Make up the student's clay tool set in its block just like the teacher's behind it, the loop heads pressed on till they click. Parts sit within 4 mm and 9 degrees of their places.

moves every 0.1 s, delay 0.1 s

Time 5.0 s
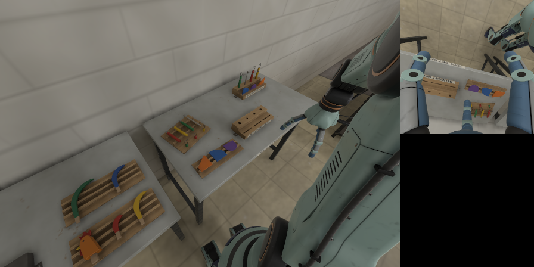C550 R602617342500600499408499460142t500418647i571541647m429541647e557511282

hold
B501498504
B505491515
B509483529
B513476540
B515472547
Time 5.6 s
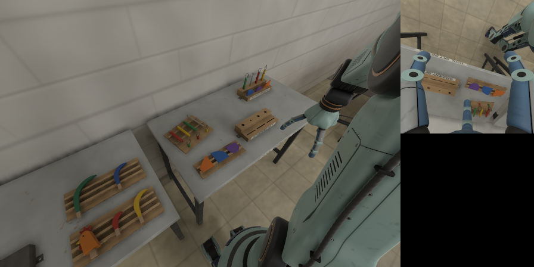C550 R602617342500600500408500460142t500418647i571541647m429541647e557511281

B516471548
B515474545
B512479537
B508485526
B504494512
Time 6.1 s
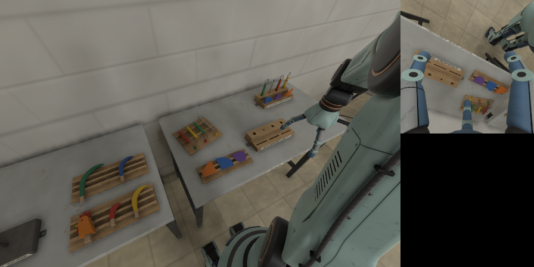C550 R602617342500600499408499460142t500418647i571541647m429541647e556511280

hold
hold
hold
hold
hold
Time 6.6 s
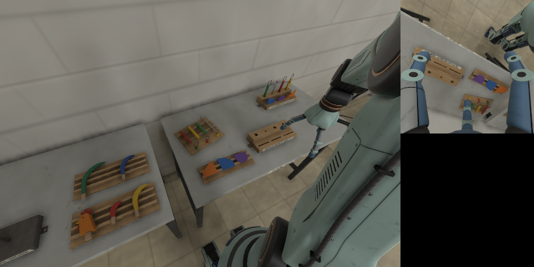C550 R602617342500600499408500460142t500418647i571541647m429541647e557511282

hold
hold
R494503505500503500500t500511500i491495500m509495500
R488506510500506500500t500512500i490494500m510494500
R481508515499511500500t500510499i491495499m509495499
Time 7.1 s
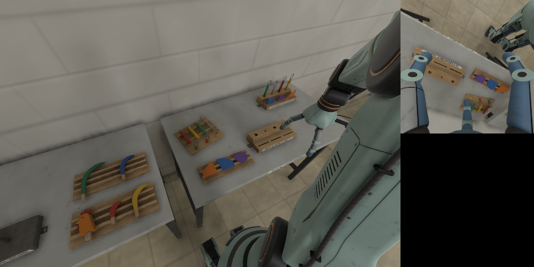C550 R600618344500600499407500463135t500425647i565538647m435538647e557512282

R477510518499516500500t500507499i491495499m509495499
R474512521499520500500t500506500i490494500m510495500
R473512522499522500500t500506500i489494500m511494500
R473512522499523500500t500506500i489494500m511494500
R474512522499524500500t500507500i490494500m510494500
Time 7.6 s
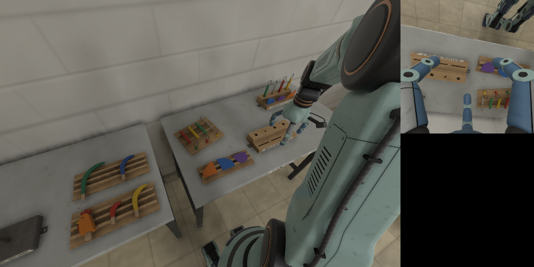C550 R587624354500600497400500496103t500437647i550529647m450529647e556514289

R475511521499524500500t500508500i490494500m510494500
R475511520499524500500t500508500i490494500m510494500
R475511520499525499500t500509500i490494500m510494500
R475512519499526499500t500509500i490494500m510494500
R476511519499525499500t500511500i490494500m510494500
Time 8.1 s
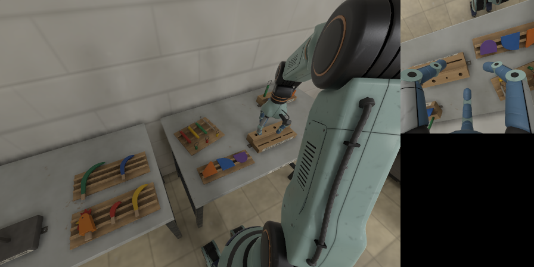C550 R573630365500600494409503541071t500450647i535520647m465520647e553519298

R477510519499525498500t500512500i489494500m510494500
R477511519500526498500t500512500i489494500m510494500
R477511519500526498500t500512500i490494500m511494500
R477511519500527498500t500512500i495497500m505497500
R476511519499527498500t500512500i496498500m505497500
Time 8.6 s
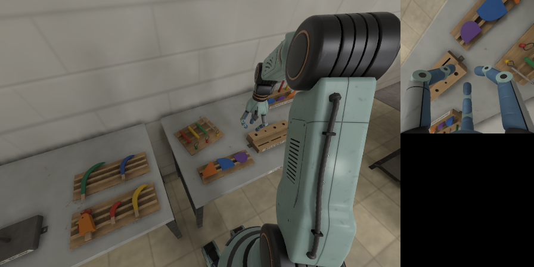C550 R561636376501600492439507579036t500468647i520511647m480512647e550525308

R476511518499526498500t500504500i498499499m502499499
R477512519500526497500t500508497i487492494m514492494
R477512519500527497500t500505500i499499500m501499500
R476512519500527497500t500509497i491495496m509495496
R476512519501527496500t500501502i505503503m494503503
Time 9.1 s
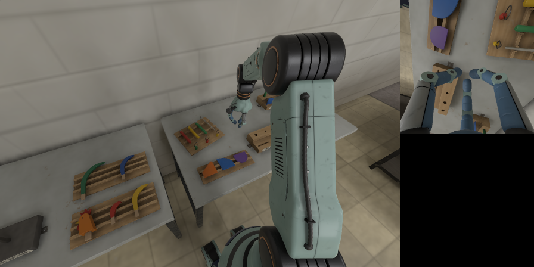C550 R548642386503599490485511598016t500480646i513507645m488507645e545534317

R475512520501527496500t500499501m495503502
R474513520501527497500
R474514521501527497500
R473514521501527496500i501501500
R472515522502527496500
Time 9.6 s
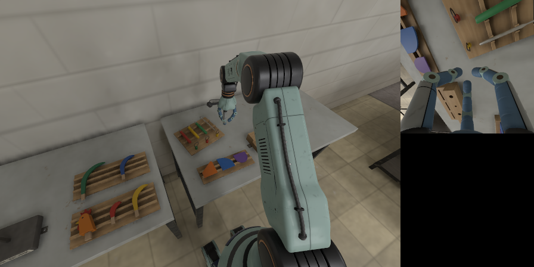C550 R534649397505599488536509593022t500481646i516509647m483510646e538546326

R471517523502527496500
R471518524502526496500
R473517522502523496500
R476516520502519497500
R480515515502513499500
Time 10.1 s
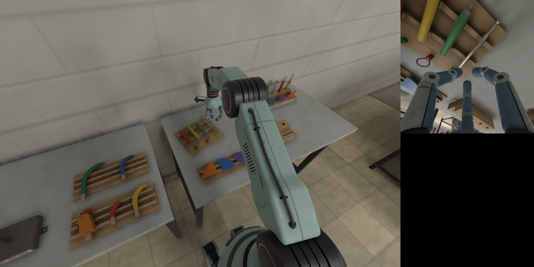C550 R519658409508599488574502567023t500481646i517510647m483510646e530566335

R486513511501507499500
R492509507
R495507504
R498504502
hold
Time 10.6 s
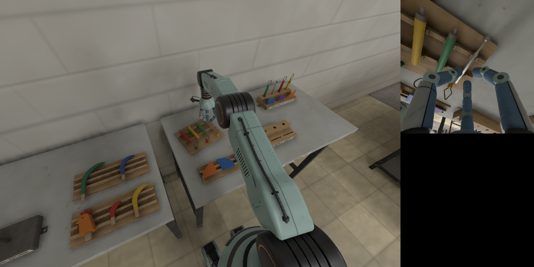C550 R513664414509599488580500559023t500481646i517510647m483510646e526580339

R500500501
hold
hold
hold
R502508499501500501500
R503515498
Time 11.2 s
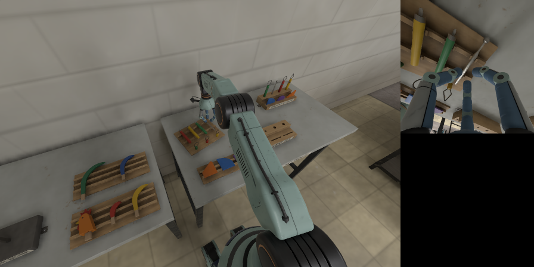C550 R513664414509599489580500560023t500481646i517510647m483510646e526581339

R502516499
R501514500
R500509500
R500504500
hold
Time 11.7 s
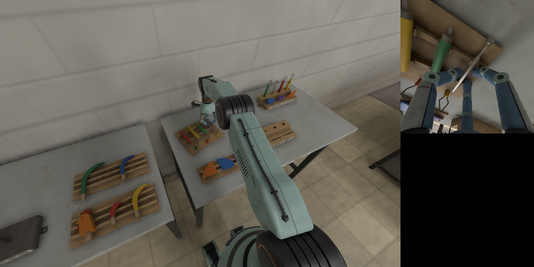C550 R514671414508599489580500560022t500481646i516510647m483510646e527582340

hold
Rt500504500i496497500m504498500
hold
Rt500504500i496497500m504497500
Rt500504500i496497500m504497500
Rt500504500i496497500m504497500
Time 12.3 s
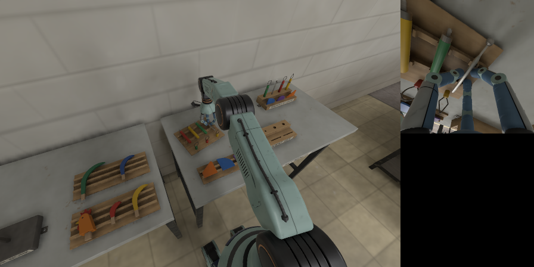C550 R514672414508599489580500560015t500485646i513508647m487508647e527583340

Rt500499500i495497500m505497500
Ri494496500m505497500
Ri494496499m506497499
Rt500502499i497497498m502498498
Rt500507498i495496496m504497497
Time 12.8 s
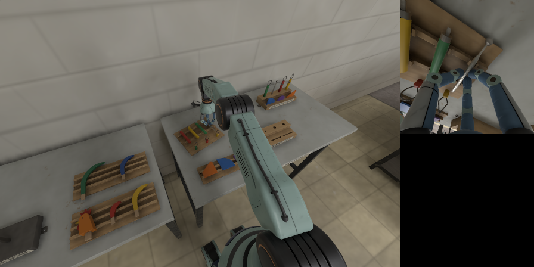C550 R514671414508599489580500560008t500484647i508506648m492505648e527583340

Rt500508497i494495495m505496496
Ri493495495m507496496
Ri494495496
hold
hold
